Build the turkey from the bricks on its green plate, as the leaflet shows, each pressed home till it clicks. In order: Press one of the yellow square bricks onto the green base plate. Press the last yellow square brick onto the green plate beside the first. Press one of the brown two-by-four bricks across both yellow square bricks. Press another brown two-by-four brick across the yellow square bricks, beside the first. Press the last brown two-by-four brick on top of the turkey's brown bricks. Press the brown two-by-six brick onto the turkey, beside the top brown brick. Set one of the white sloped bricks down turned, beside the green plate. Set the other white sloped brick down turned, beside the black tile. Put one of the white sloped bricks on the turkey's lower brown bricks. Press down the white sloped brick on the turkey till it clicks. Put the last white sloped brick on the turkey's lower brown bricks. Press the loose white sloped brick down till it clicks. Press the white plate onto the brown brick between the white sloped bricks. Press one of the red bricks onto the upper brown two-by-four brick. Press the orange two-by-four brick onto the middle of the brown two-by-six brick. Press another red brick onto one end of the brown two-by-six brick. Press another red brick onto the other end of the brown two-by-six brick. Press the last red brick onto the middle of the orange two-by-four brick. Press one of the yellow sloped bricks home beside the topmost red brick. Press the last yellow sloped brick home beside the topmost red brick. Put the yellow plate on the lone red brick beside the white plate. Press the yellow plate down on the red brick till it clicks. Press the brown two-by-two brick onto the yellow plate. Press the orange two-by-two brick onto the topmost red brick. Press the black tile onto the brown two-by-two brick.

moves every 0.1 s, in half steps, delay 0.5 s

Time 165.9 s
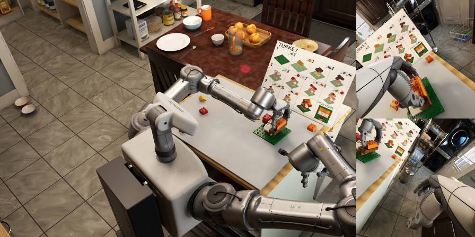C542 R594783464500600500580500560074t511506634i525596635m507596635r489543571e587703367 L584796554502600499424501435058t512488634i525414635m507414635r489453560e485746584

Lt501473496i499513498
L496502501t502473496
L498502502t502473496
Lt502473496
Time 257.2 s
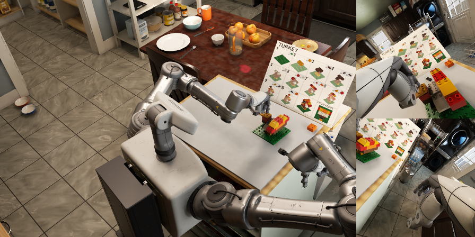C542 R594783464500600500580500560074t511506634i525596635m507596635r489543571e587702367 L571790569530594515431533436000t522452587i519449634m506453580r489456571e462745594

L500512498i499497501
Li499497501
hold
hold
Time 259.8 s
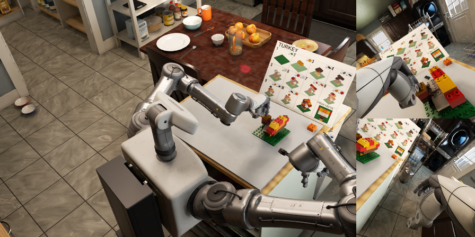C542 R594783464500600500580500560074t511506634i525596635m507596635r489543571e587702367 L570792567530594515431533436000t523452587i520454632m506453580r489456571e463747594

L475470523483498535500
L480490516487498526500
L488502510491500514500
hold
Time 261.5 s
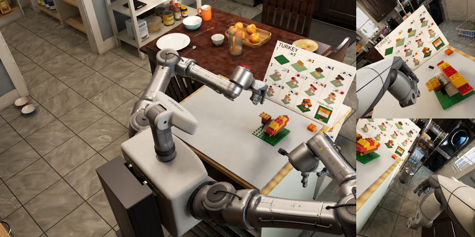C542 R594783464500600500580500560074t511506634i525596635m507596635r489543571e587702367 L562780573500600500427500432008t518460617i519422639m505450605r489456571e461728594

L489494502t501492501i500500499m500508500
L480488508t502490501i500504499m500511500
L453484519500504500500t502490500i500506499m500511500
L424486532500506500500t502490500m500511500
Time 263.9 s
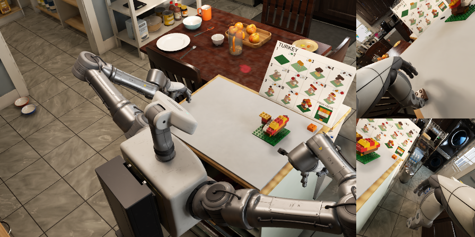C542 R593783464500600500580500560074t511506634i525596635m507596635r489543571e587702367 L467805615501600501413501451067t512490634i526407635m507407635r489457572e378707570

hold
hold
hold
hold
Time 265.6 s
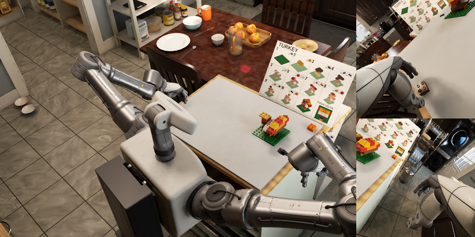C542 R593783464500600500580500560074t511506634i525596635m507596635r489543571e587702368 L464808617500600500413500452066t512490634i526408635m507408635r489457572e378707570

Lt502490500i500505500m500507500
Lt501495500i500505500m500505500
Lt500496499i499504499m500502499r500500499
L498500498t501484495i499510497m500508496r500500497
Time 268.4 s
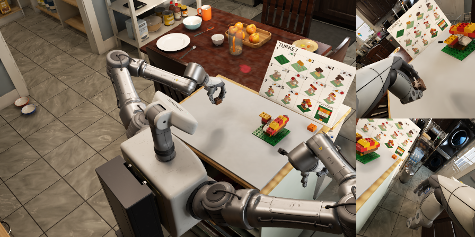C542 R594783464500600500580500560074t511506634i525596635m507596635r489543571e587702368 L518786591499600500419499442026t515471634i526429635m507429635r489453560e406721591

L602498447500494500500t502471490
L598500450500494498500t502471490
L580506459502496498500t502471490
L557514471502498498500t502471490i497515496e569516479
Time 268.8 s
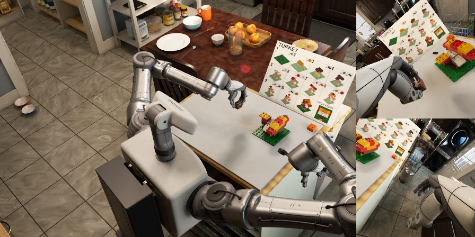C542 R594783464500600500580500560074t511506634i525596635m507596635r489543571e587702367 L538786582500600500421500439026t515471634i526429635m507429635r489453560e433730597

L532516484500498498500t502471490e539514490
L511514494t502471490e517512495
L500510500t502472490e504506501
Lt502472490e502504502
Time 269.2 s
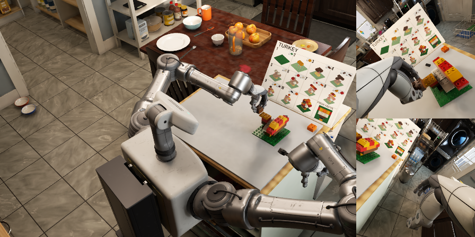C542 R594783464500600500580500560074t511506634i525596635m507596635r489543571e587702367 L564786570500600500424499435026t515471634i526429635m507429635r489453560e461734595

Lt502473491i499514495
L496498499t502473491
Lt502473491
Lt502473491i498513496
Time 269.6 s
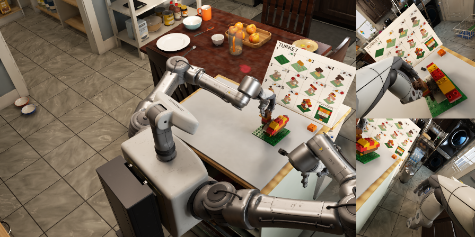C542 R594783464500600500580500560074t511506634i525596635m507596635r489543571e587702367 L570789567500600500425500434026t515471634i525429636m507429635r489453560e471737592

Lt502472491i498514496
Lt502472491
Lt502472491
Lt502473491
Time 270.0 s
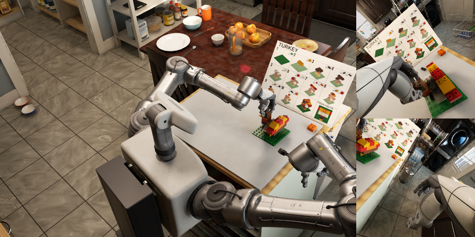C542 R594783464500600500580500560074t511506634i525596635m507596635r489543571e587702367 L570790567500600500425500434026t515471634i526430635m507429635r489453560e471737592

Lt502473491i497513496
Lt502473491
L498498502t502473491
L496498501t502473491
L496498501t502472491i499514496
Lt502472490
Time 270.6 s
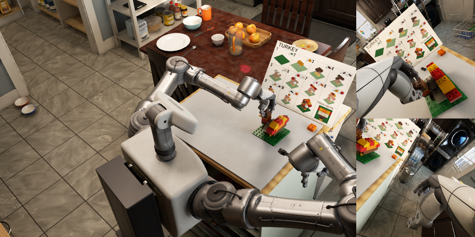C542 R594783464500600500580500560074t511506634i525596635m507596635r489543571e587702367 L570790567500600500425500434026t515472634i526430635m507429635r489453560e470737592

Lt502472490
Lt502472491
Lt502473491
L500500500t502473491
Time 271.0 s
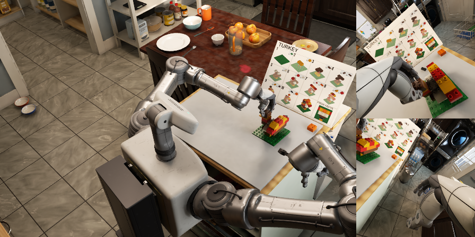C542 R594783464500600500580500560074t511506634i525596635m507596635r489543571e587702367 L570790567500600500425500434026t515472634i525429635m507430635r489453560e470737592

L500502502498500498500t502473491
Lt502473491
L498502500t502473491
Lt502473491
L498502500t502473491
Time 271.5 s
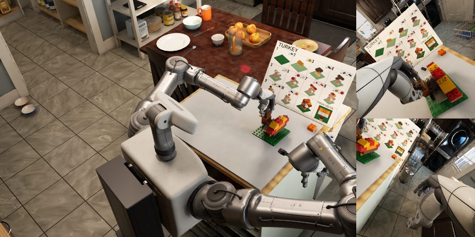C542 R594783464500600500580500560074t511506634i525596635m507596635r489543571e587702367 L570790567500600500425500434026t515471634i526430635m507429635r489453560e470737592

Lt502473492
Lt502473492m499513495
Lt502473491
Lt502473491i497513496
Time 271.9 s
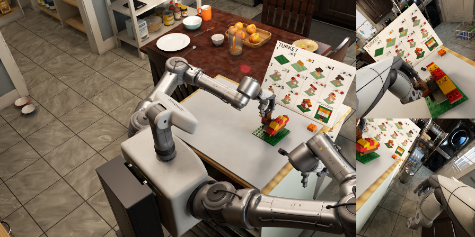C542 R594783464500600500580500560074t511506634i525596635m507596635r489543571e587702367 L570790567501600499425500434026t515472634i526430635m507430635r489453560e470738592

Lt502473491
Lt502472491
Lt502472490i498514495m499514494
Lt502471490
Lt502471490
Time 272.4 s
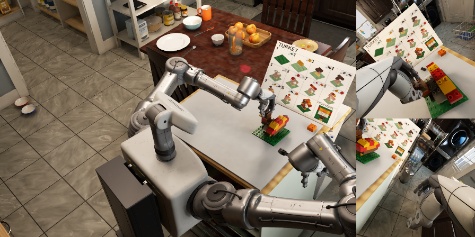C542 R594783464500600500580500560074t511506634i525596635m507596635r489543571e587702367 L570790567501600499425500434026t515472634i526430635m507430635r489453560e470738592

L498504500t502470490i499515496
L498506500t502470489
L498508500t502470489
L498510498t502470489
L498512498t502471490
L498514498t502471490
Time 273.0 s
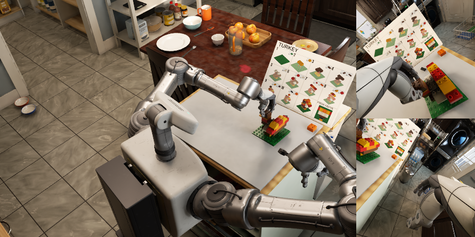C542 R594783464500600500580500560074t511506634i525596635m507596635r489543571e587702367 L570790567501600499425500434026t515472634i525430635m506430635r489453560e470738592

L498512498t502471490
L498512498t502471490i497514495
Lt502472490
Lt502471491
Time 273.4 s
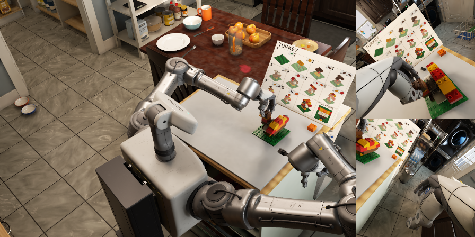C542 R594783464500600500580500560074t511506634i525596635m507596635r489543571e587702367 L570791567501600500425501434026t515471634i526430636m506430635r489453560e470739592

Lt502470490
Lt502470490
Lt502470490
Lt501470490
Lt501470490
Lt501470490
L498508498t500484496i499507498m500507498
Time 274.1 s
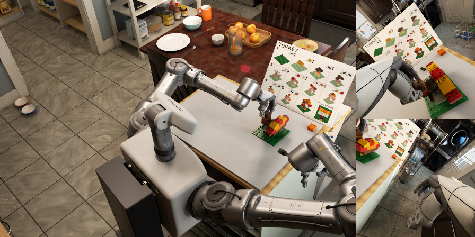C542 R594783464500600500580500560074t511506634i525596635m507596635r489543571e587702368 L570792567501600500425501434026t515472634i525430635m506430634r489453560e470739592

L498504500t500499500i500501500m500501500
L498502500t500501500i500499500m500499500
L498500500
L496492499t500500499i500499500m500499500
L496480499i500499500m500499500
L500464498t499503500i500495500m500495500
L509450498t499507500i500491500m500491500r500502505
L529456496t498509500i500489500m500489500
L561474492t498510500i500489500m501488500r500501506e556484477
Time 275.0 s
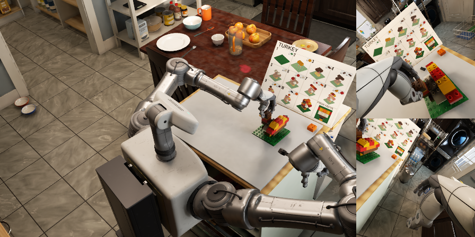C542 R594783464500600500580500560074t511506634i525596635m507596635r489543571e587702367 L571792567501600499425500434030t514475634i525428635m506429635r489453560e470739592

L590494488t498510500i500489500m501489500r500501506
L611504486502500500500i500491500m500491500r500501505
L620520483r500501504
L622540482r500501502
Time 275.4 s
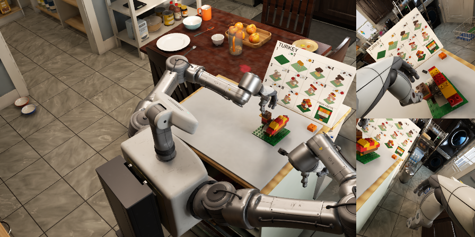C542 R594783464500600500580500560074t511506634i525596635m507596635r489543571e587702367 L572784567501600499425500434042t514479634i525421635m506421635r489454563e471736591

L618558483
L609572485e596546407
L586576489503500496500e577544413
L556566493
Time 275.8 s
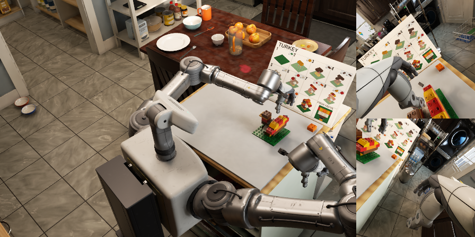C542 R594783464500600500580500560074t511506634i525596635m507596635r489543571e587702368 L593783565499600499425499434066t512490634i525408635m507408635r489456570e487734584

L527548497
L506528501
L498512502
hold
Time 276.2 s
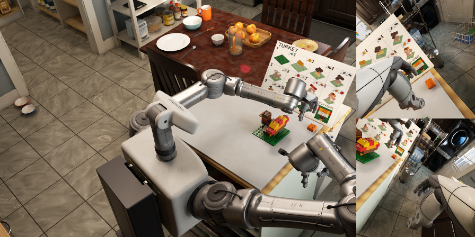C542 R594783464500600500580500560074t511506634i525596635m507596635r489543571e587702367 L618797561498600499425498434067t512491634i525407635m506407635r489457571e508741566

hold
hold
L496500499
hold
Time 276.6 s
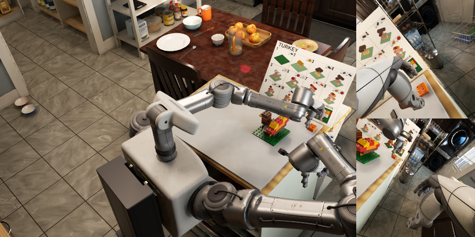C542 R594783464500600500580500560074t511506634i525596635m507596635r489543571e587702367 L624806561499600500425499434067t512491634i525407635m506407635r489457571e515748557

hold
hold
hold
L496508501500502500500t500497500i500502500m501502500
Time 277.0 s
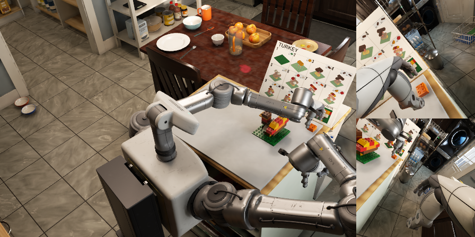C542 R594783464500600500580500560074t511506634i525596635m507596635r489543571e587702367 L624806561500600500425500434067t512491634i525407635m506407635r489457571e515748557

L496520501t501493500i500505500m501505500
L496528501t502490500i500509500m500508500
L496526499t502489500i500510500m500510500
L496518499t502490500i500511500m500511500
L496512499500500500500t501491500i500511500m500511500
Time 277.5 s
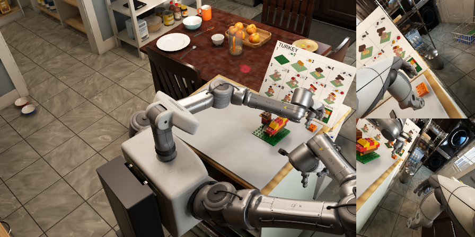C542 R594783464500600500580500560074t511506634i525596635m507596635r489543571e587702367 L624806561500600500425500434067t512491634i525407635m506407635r489457571e515748557

Lt501492500i500511500m500511500
Lt501492500i500505500m500510500
L496498501t500497501i500505500m500504500
Lt500496499i500503499m500501499
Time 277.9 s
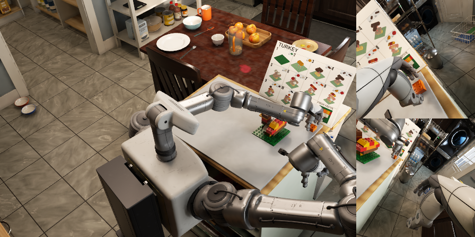C542 R594783464500600500580500560074t511506634i525596635m507596635r489543571e587702367 L624812561500600500425500434049t513481634i525416635m507415635r489457571e515752556

Lt501484495i499509497m499506496r500500497
Lt503473491i498513496m499512495
Lt503471490i498514496m499513495r500500497
Lt503471490i498516495m500514495r500500497
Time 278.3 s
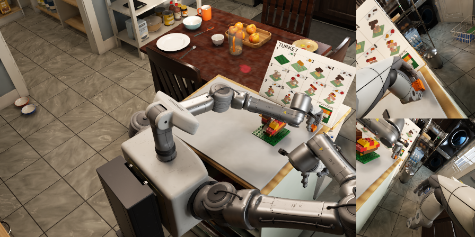C542 R594783464500600500580500560074t511506634i525596635m507596635r489543571e587702367 L624813561500600500425500434029t515473634i525427636m507428636r489457571e515753556

Lt503471490r500500497
Lt503471490r500500497
L496496499t503471490m499514495r500499497
L496486499t503471490r500499497
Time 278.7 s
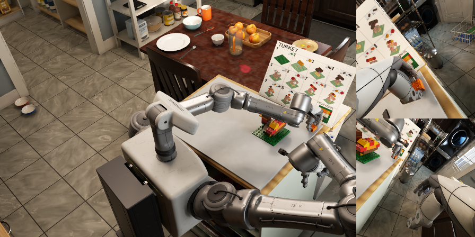C542 R594783464500600500580500560074t511506634i525596635m507596635r489543571e587702367 L624814561500600500425500434026t515471634i525429635m507428634r489457569e515753556

L492470500t503471490r500499497
L478446498t503471489e492470521
L460426494t503471489r500499498e480452539
L435414491t503471489
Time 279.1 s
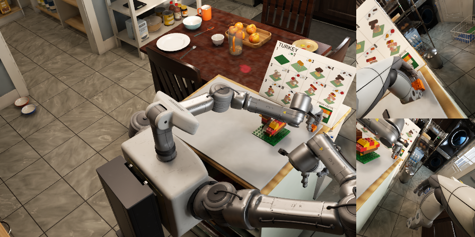C542 R594783464500600500580500560074t511506634i525596635m507596635r489543571e587702367 L624814561500600500425500434026t515471634i525429635m508429635r489457565e515753556

L409412488498498502500t502471490r500498499
L393414486t502471490
L387422485498500502500t502471490
L389446484t502471489e430468555
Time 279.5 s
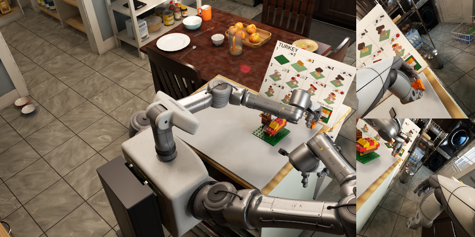C542 R594783464500600500580500560074t511506634i525596635m507596635r489543571e587702367 L621806560500600500425500434026t515471634i525429635m507429635r489455562e513749559

L399474486497500504500t502471489e438478543
L423498488t502471489
L449514492t502471490
L474516497t502471490
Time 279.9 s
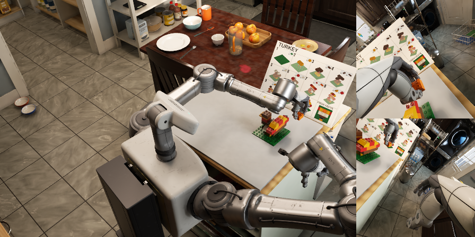C542 R594783464500600500580500560074t511506634i525596635m507596635r489543571e587702367 L602787558501600500425501434026t515471634i525429635m507429635r489453560e500739574

L490516500t502471490
L496508499t502471490
Lt502471490
L496498499t502471490
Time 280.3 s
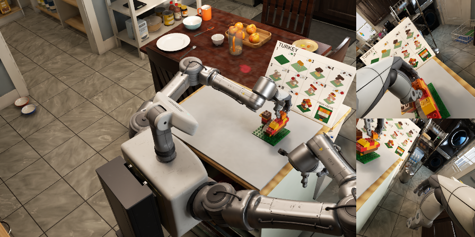C542 R594783464500600500580500560074t511506634i525596635m507596635r489543571e587703367 L583783554501600499425501434026t515471633i525429635m507429635r489453560e486735584

Lt502471490
Lt502471489
Lt502471489
Lt502471490
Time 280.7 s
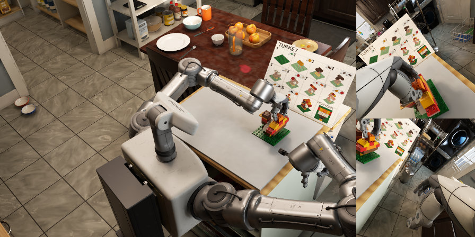C542 R594783464500600500580500560074t511506634i525596635m507596635r489543571e587703367 L582786554500600499425499434026t515471634i525429635m507429635r489453560e485736585

Lt502471490
Lt502471490
Lt502471490
L498498500500498500500t502471490
L498500500504496501500t502471490
L498502498506496501500t502471490
L498502498t502471490
L498502500502500500500t502471490
L496502501t502471490
L496502501t502471490
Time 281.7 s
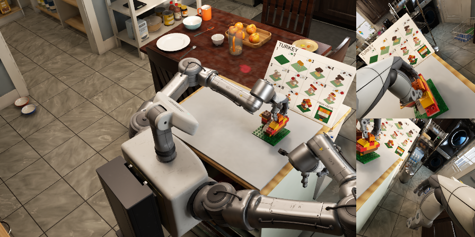C542 R594783464500600500580500560074t511506634i525596635m507596635r489543571e587703367 L581786554500600499425499433026t515471634i525429635m507429635r489453560e485736585

Lt502471490
Lt502471490
Lt502471490m499515494
Lt502471490
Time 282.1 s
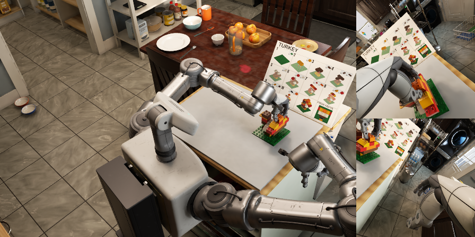C542 R594783464500600500580500560074t511506634i525596635m507596635r489543571e587703367 L582787554499600502427501432026t515471634i525429635m507429635r489453560e487737584

Lt502471489
Lt502471490
Lt502471490
Lt502471490
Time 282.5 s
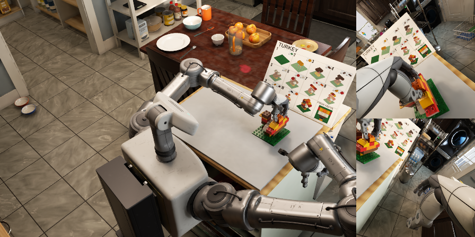C542 R594783464500600500580500560074t511506634i525596635m507596635r489543571e587703367 L582787554499600502426501432026t515471634i525429635m507429635r489453560e486737584

Lt502471490
L496502501t502471490
L496506501t502471490
L496508501t502471490
L496510501t502471490
L496512501t502471490
L495512503t502471490
L495512503t502471490
L495512503t502471490i498515496
Lt502471490
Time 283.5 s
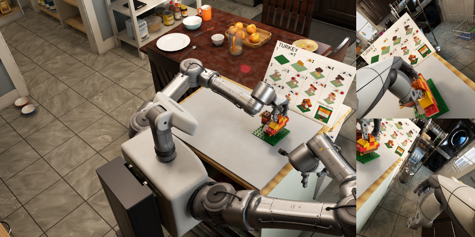C542 R594783464500600500580500560074t511506634i525596635m507596635r489543571e587702367 L582787554500600502426501432026t515471634i525429635m507429635r489453560e486737584

L495514503t502471490
Lt502471490
Lt502471490
Lt502471490
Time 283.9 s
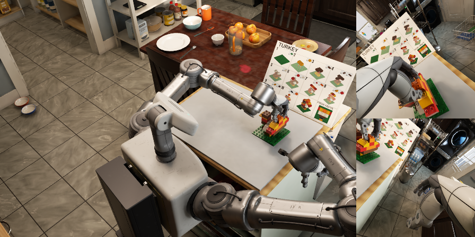C542 R594783464500600500580500560074t511506634i525596635m507596635r489543571e587703367 L582788554500600502426501432026t515471633i525429635m507429635r489453560e486738584

Lt502471490
Lt502471490
Lt502471490
L495512503t501478493i499511497m499511496
L496508501t500492498i500504499m500504499
L496504501t500501500i500499500m500499500
L496502499
L496496499m500499500
L496486499t500500499i500499500m500499500
L498472502t500502500i500497500m500497500
L502448509t499506500i500492500m500494500r500501503e500468500
L509432518498500500500m500494500r500501506e500458498
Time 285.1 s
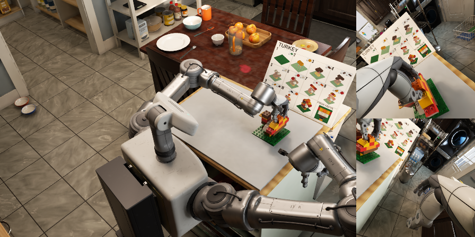C542 R594783464500600500580500560074t511506634i525596635m507596635r489543571e587703367 L582788554500600502426501432028t515472634i526429635m507428635r489453560e486738584

L516444532i500496500r500501506
L518470540498500500500r500501506
L516488532498500498500r500502505
L509500518498500498500m499500500
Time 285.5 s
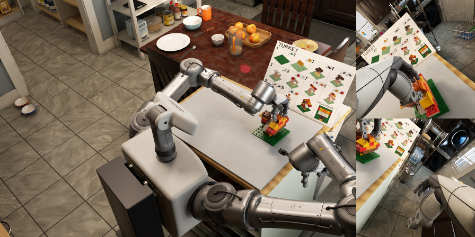C542 R594783464500600500580500560074t511506634i525596635m507596635r489543571e587703367 L582787554499600502427501432031t515474633i526427635m507426635r489453560e486736584

L500504508t500499500r500501502
hold
hold
hold
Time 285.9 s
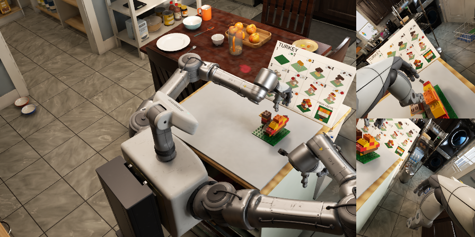C542 R594783464500600500580500560074t511506634i525596635m507596635r489543571e587702367 L585775560499600501427500432043t514479634i526420635m507420635r489455567e486730584

Lt500500501
Lt499504501i499495501m500504498
Lt498513502i497485502m499518487
Lt497522501i495479501m499531465
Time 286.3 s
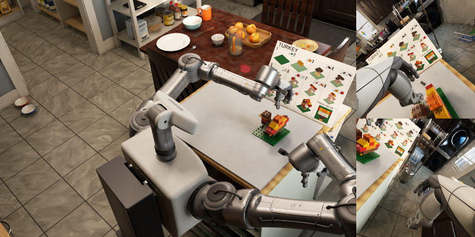C542 R594783464500600500580500560074t511506634i525596635m507596635r489543571e587702367 L587775563500600500427500432043t514479634i526420635m507420635r489457571e486730584

Lt496524499i494476498m500526456
Lt497519497i493483497m501512463
Lm501502484
Li498497499m501501493
Lm500500496
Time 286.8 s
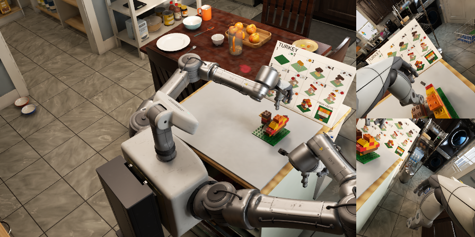C542 R594783464500600500580500560074t511506634i525596635m507596635r489543571e587702367 L587775563500600500427500432047t513483635i525413637m506427631r489457571e486730584

L498496500t501496501i500501501m500500497
L500488502500498500500t501492501i500505501
L502480509500492500500t502490501i500508501
L509484524500482500500t502490500i500509501
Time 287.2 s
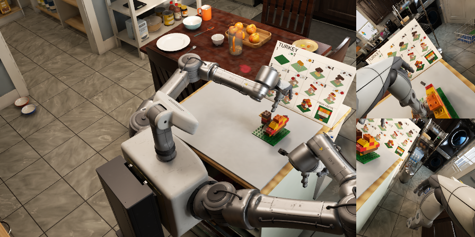C542 R594783464500600500580500560074t511506634i525596635m507596635r489543571e587702367 L587775563500600500427500432072t509509633i517388634m506453584r489457571e486730584

L519494538500472500500t502490500i500510500
L528512555500462500500t502490496i500510498
L534528562500456498500t502490493i500510495
L534548562502456498500t503490490i500510492e550528465
